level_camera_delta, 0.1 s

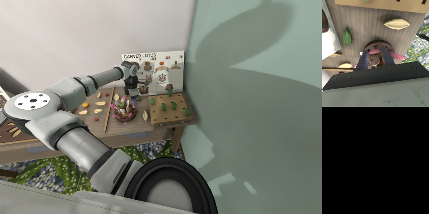R -173 501 477, -8 100 -5, 44 -1 -90, 37. Base. Camera 1389, 0 76 65, 100 0 0

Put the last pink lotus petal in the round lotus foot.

R497511499500501500499 B500500500
